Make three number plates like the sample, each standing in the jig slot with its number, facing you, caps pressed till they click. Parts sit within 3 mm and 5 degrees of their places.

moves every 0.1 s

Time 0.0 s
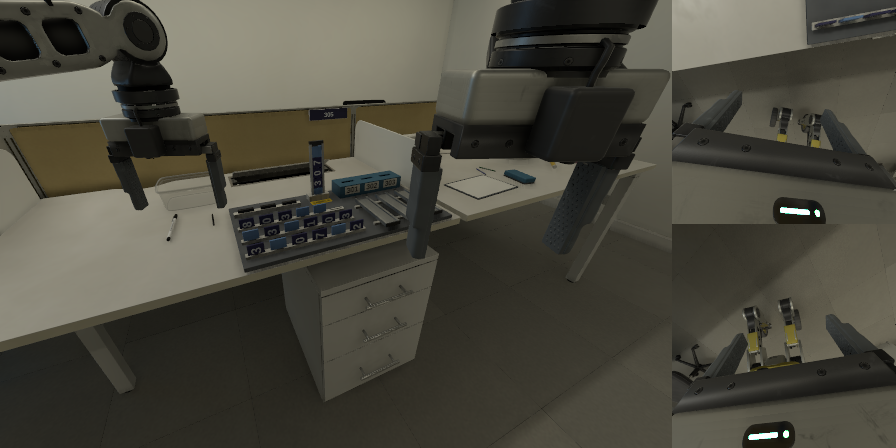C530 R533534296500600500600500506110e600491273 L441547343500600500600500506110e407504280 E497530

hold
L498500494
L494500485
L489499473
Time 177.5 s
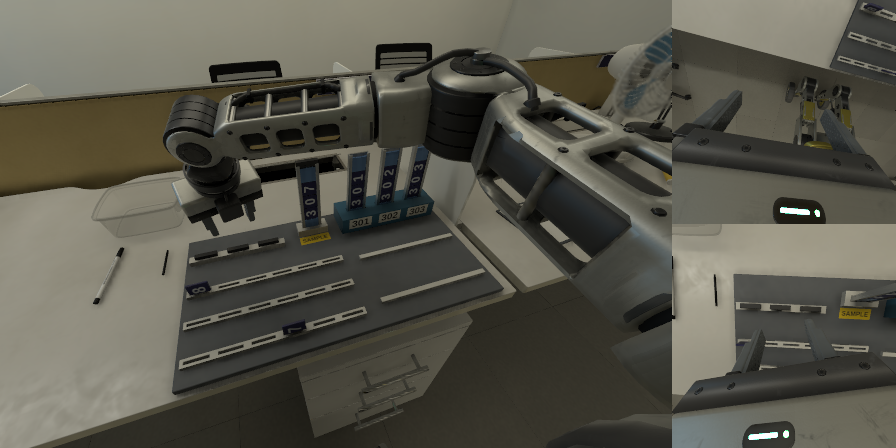C542 R451585341484593534585496552056e534524320 L407542260500600500595500532110e376518202 E482542

R459534508502514504500
R462535509502513504500
R465533509502512504500
R473526508502509503500
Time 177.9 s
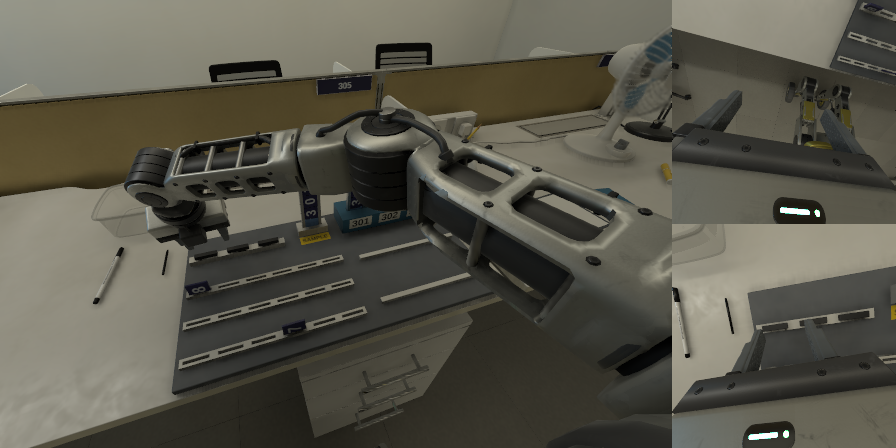C542 R437597344486591538593499537056e515534312 L407542260500600500595500532110e376518202 E482542

R481518506501506502500
R490509504501503501500
R497503502501501501500
hold
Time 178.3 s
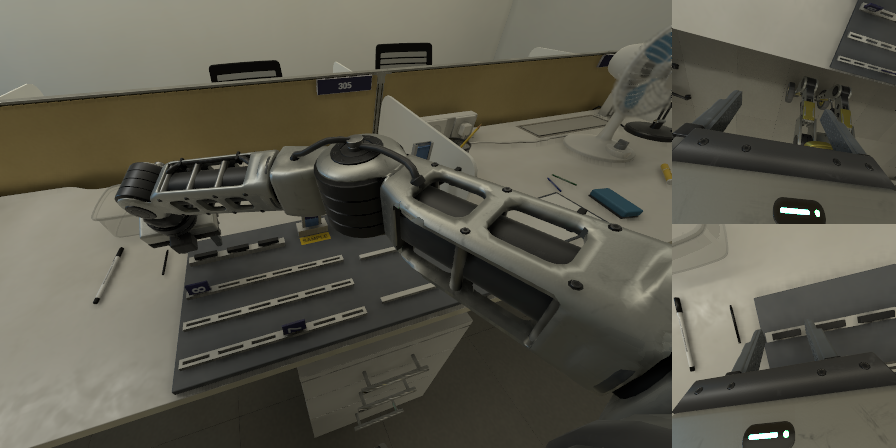C542 R431602345487590540595500531056e508539307 L407542260500600500595500532110e376518202 E482542

hold
hold
R500506500
R500512501
R500514501
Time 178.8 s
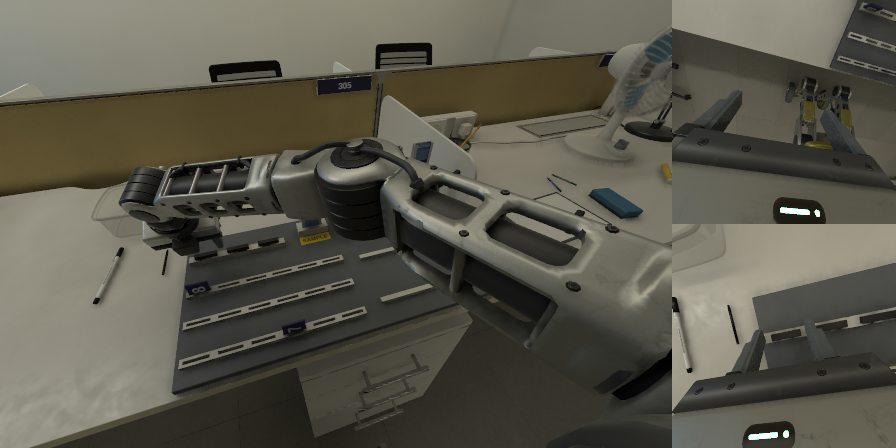C542 R432605345486590540595500531056e508540306 L407542260500600500595500532110e376518202 E482542

R500511501
R500507500
hold
hold
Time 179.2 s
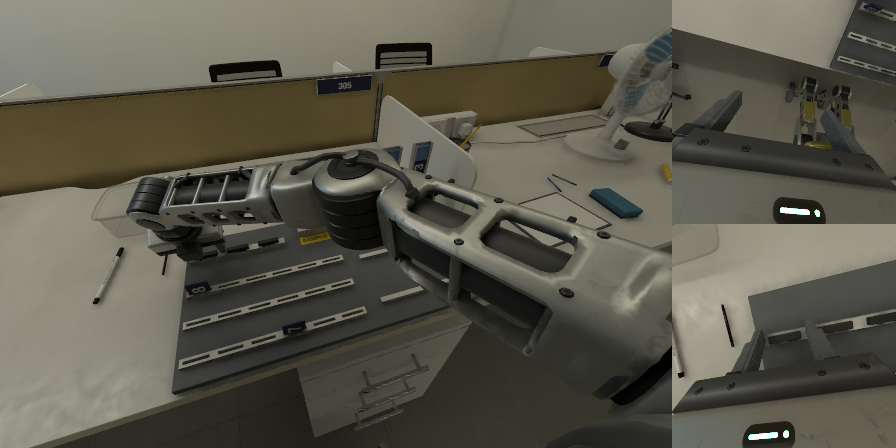C542 R432608346486590540595500532056e507542306 L407542260500600500595500532110e376518202 E482542

R500500500500500500460
R500500500499501500460
R500500500499501500460
R500500500500500500490
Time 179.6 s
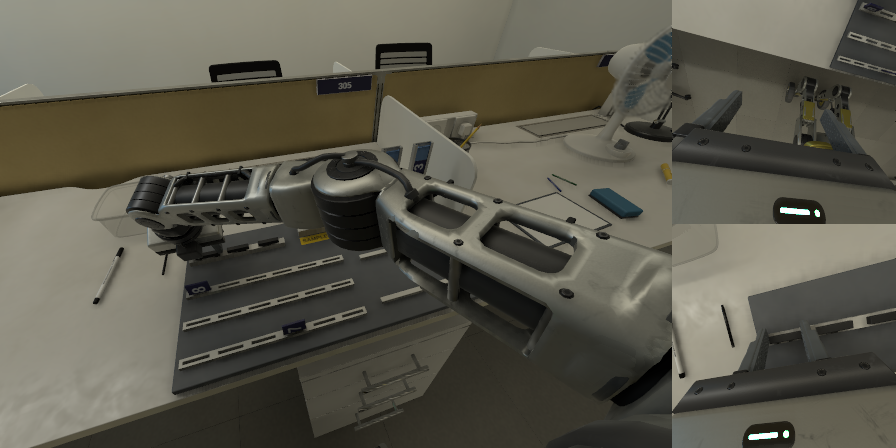C542 R432608346487591540595501531044e507542305 L407542260500600500595500532110e376518202 E482542

R500500500501499500490
R500500500500500500490
hold
R500500500500500500500
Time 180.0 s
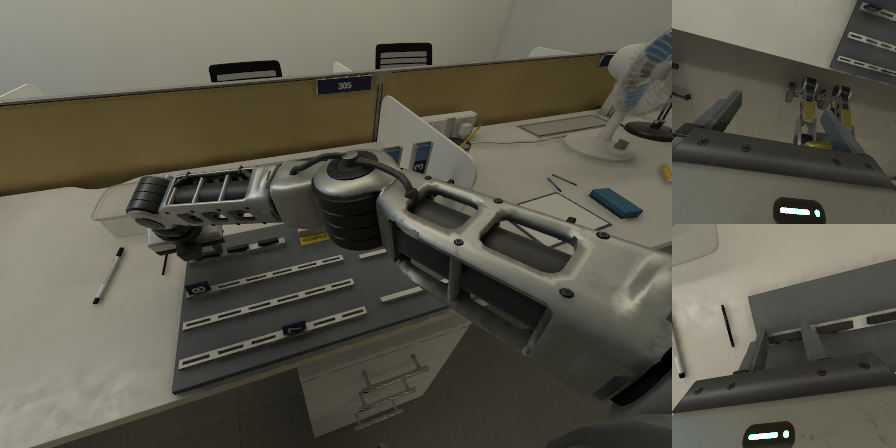C542 R432608346487591540595501531044e507542305 L407542260500600500595500532110e376518202 E482542

hold
hold
hold
R500490500
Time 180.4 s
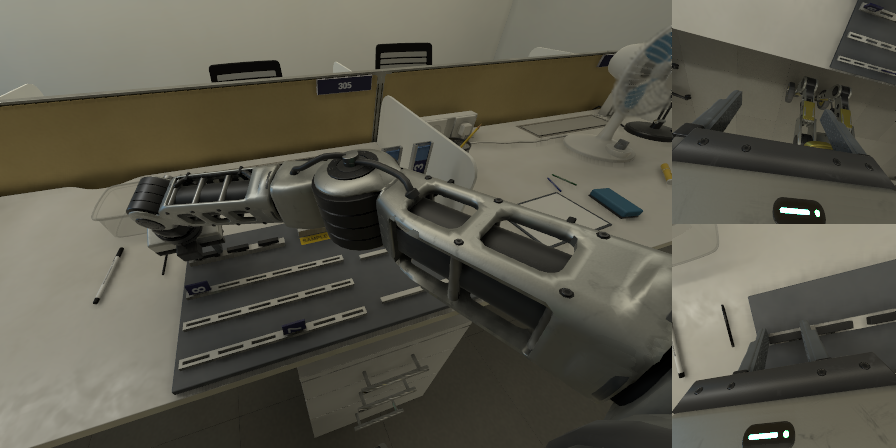C542 R432608346486591540595500531044e507542306 L407542260500600500595500532110e376518202 E482542

R502478500
R509466500e513476513
R518460501e523470519
R531462502
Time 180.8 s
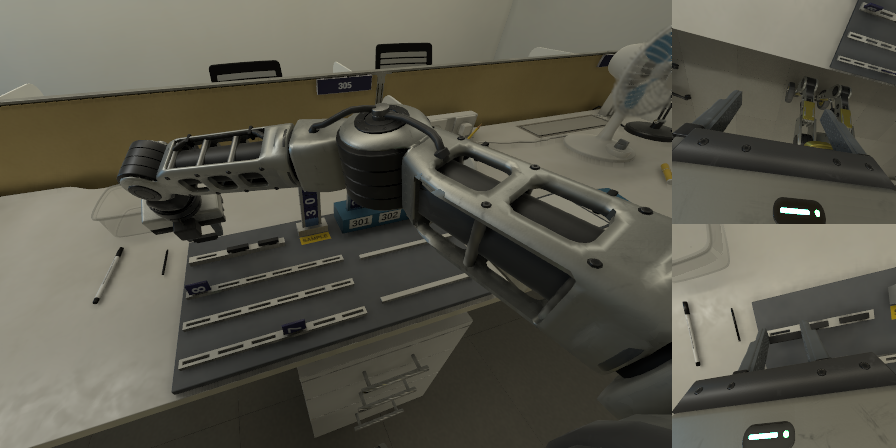C542 R437592346486590541595501531044e513533311 L407542260500600500595500532110e376517202 E482542

R542468501
R547470502
R548471502
R548472504e549480511
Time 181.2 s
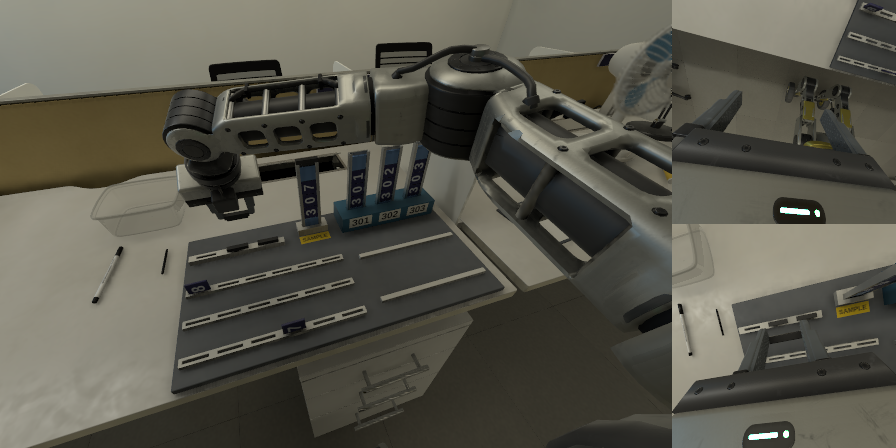C542 R454581347486590541595501531044e533524319 L407541260500600500595500532110e376517202 E482542

R549473506e548481507
R549475511e548484503
R548477515
R547478520
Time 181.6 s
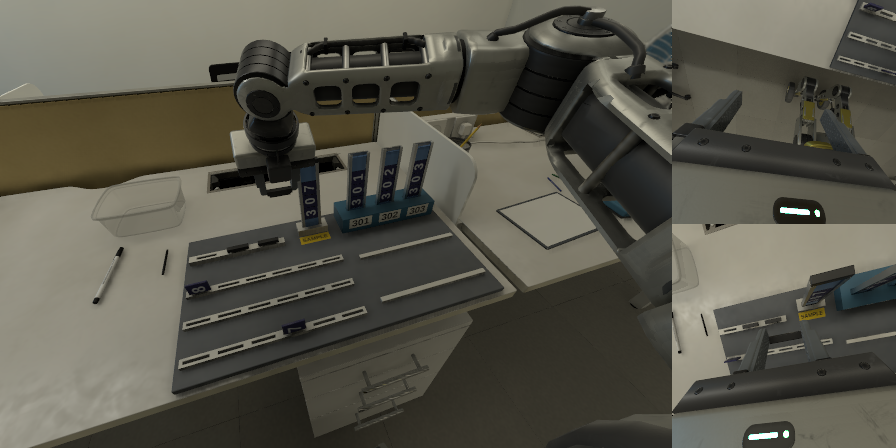C542 R477569352486590540595501531044e554517321 L407542260500600500595500532110e376518202 E482542

R546480524
R545483528
R544483529
R544483529e530496492
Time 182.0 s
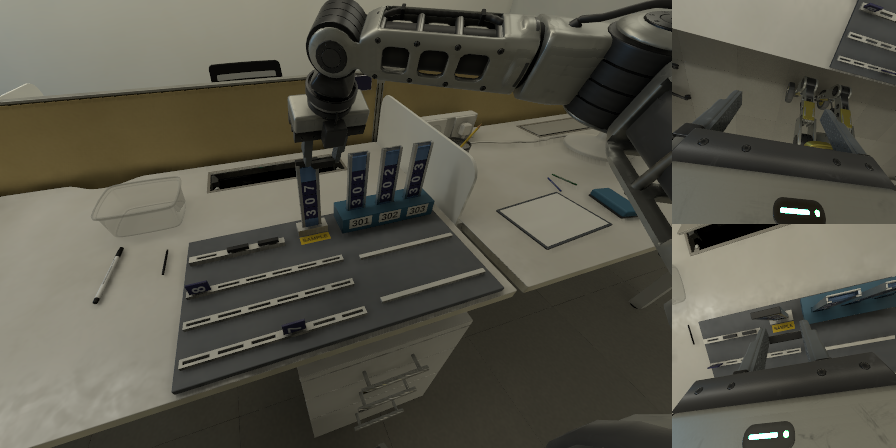C542 R496562364486591540595501531044e570517319 L407542260500600500595500532110e376518202 E482542

R542484529e526496492
R535492528e519500494
R527502525
R518509520
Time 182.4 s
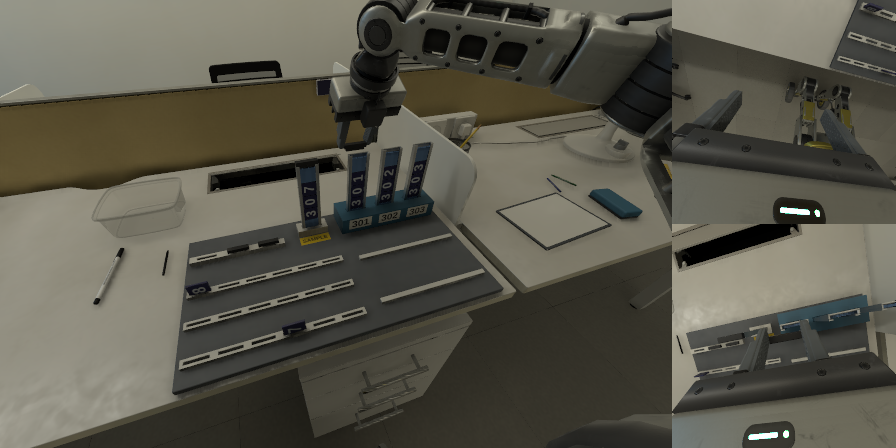C542 R510560375486591540595501531044e579517317 L407543260500600500595500532110e376518202 E482542

R510511515
R504508509
hold
hold
hold
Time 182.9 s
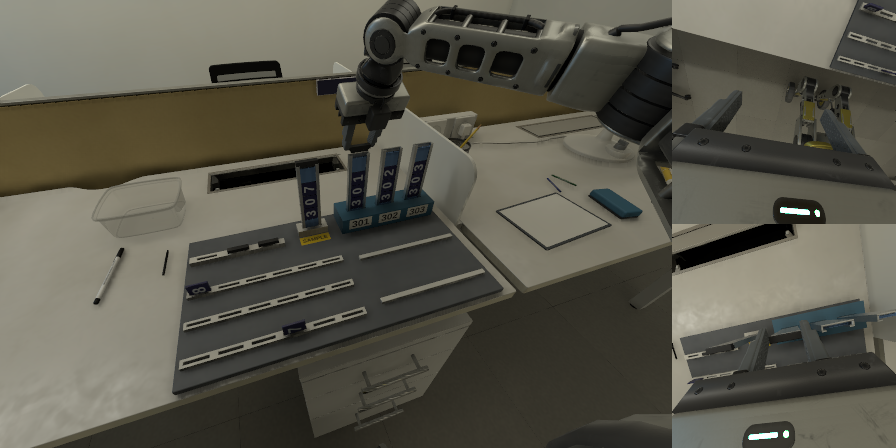C542 R511563378486591540595500531044e579519317 L407543260500600500595500532110e376518202 E482542

hold
R500501500
R500503500
R500505500
R500506500
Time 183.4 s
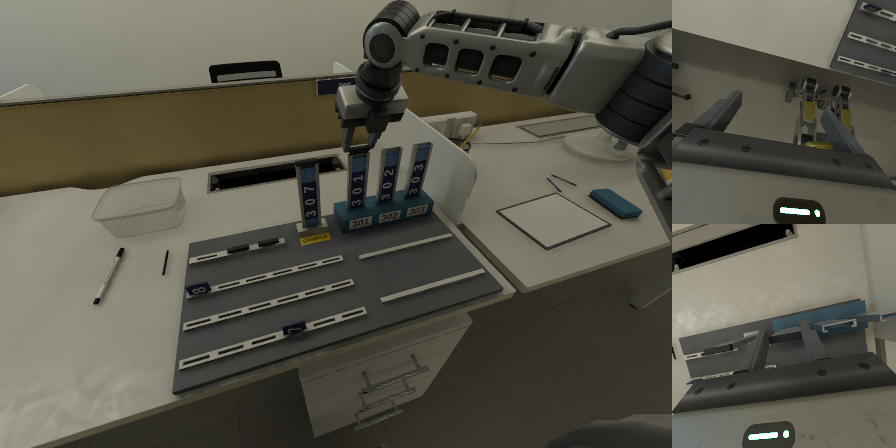C542 R511564378486591540595500531044e579519317 L407543260500600500595500532110e376518202 E482542

R500505500
R500505500
R500505499
R500508499
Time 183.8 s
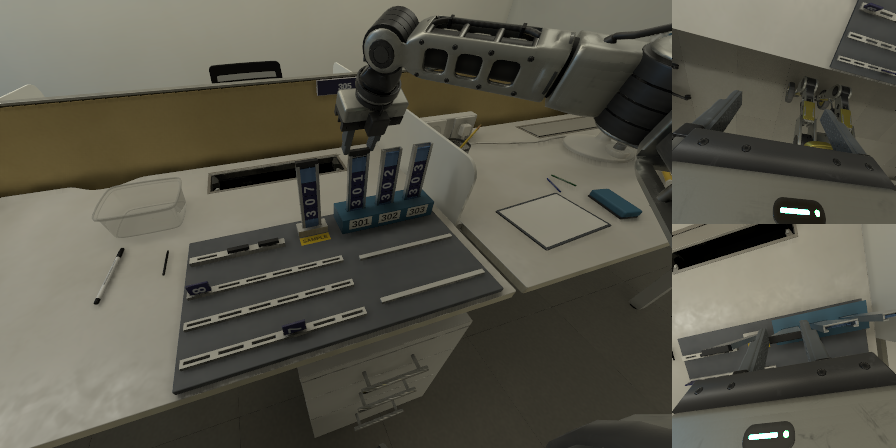C542 R511565379486590541595500531044e579520317 L407543260500600500595500532110e376518202 E482542

R500510500
R501512500
R500513500
R500515500
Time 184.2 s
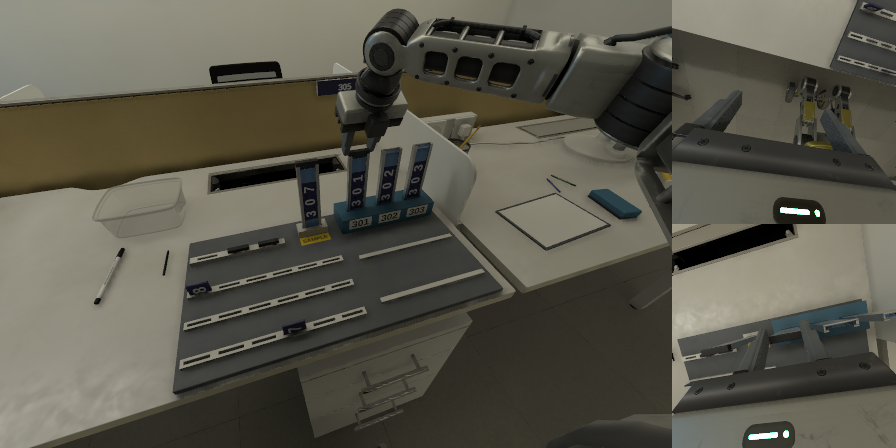C542 R511565379486590542595500531044e580521318 L407543260500600500595500532110e376518202 E482542

R500517500
R500501501499500500500
hold
R500501501
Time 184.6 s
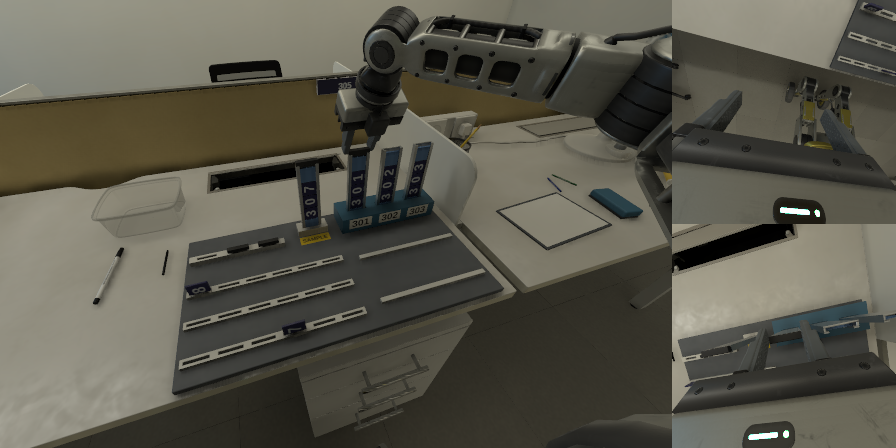C542 R511565379486590541595500531044e580520317 L407543260500600500595500532110e376518202 E482542

hold
hold
hold
R500502500499500499512
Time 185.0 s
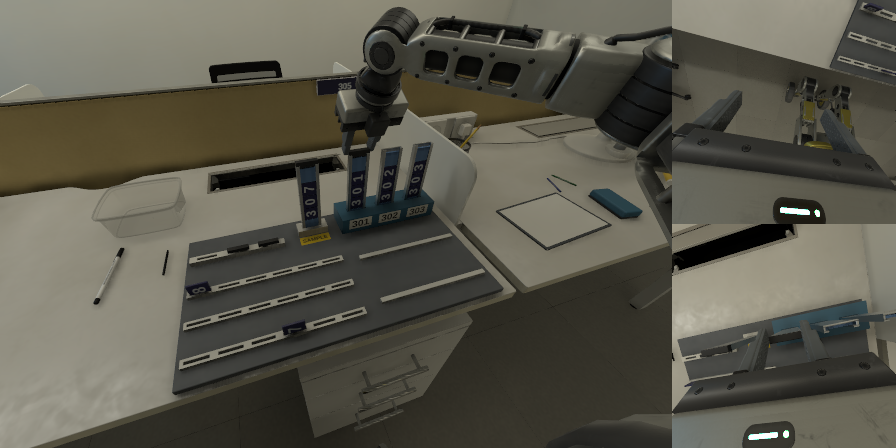C542 R511565379486590541595500531044e580521317 L407542260500600500595500532110e376518202 E482542

hold
R500501500
hold
hold
hold
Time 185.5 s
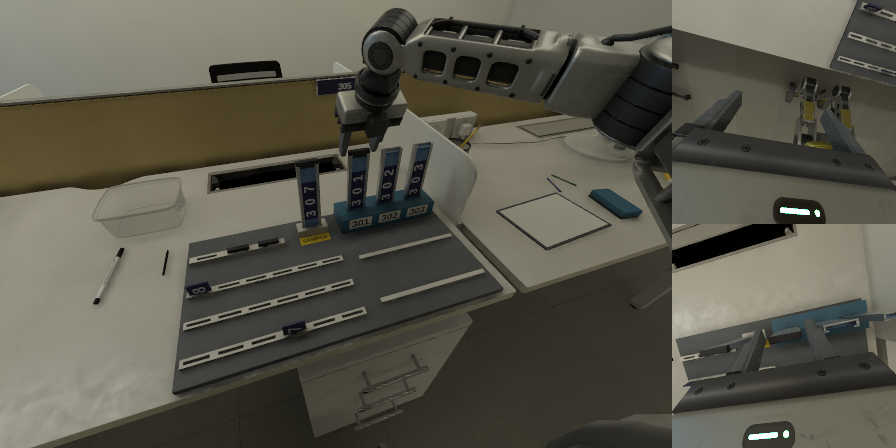C542 R511566378487590541595500531056e579521317 L407543260500600500595500532110e376518202 E482542

R500494493
R498488485
R491489473499500500500
R483496463
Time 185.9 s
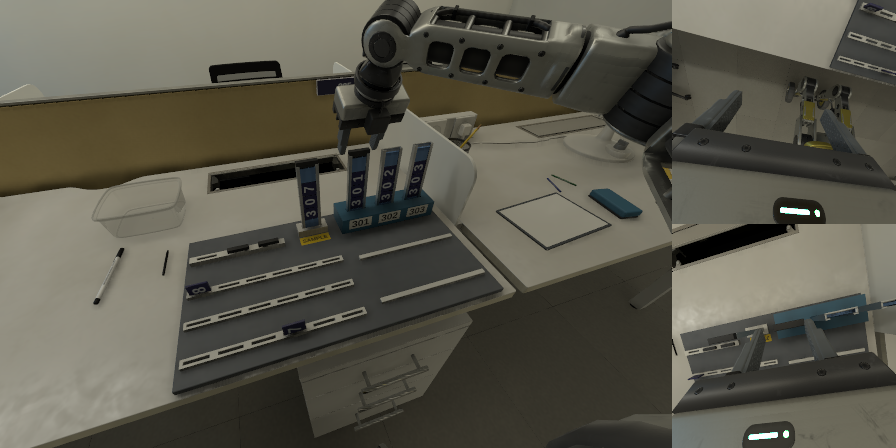C542 R510562372487591540595500531056e581519316 L407543260500600500595500532110e376518202 E482542

R475503460
R469509463499500499500e485496505
R464516470e475497508
R460521476
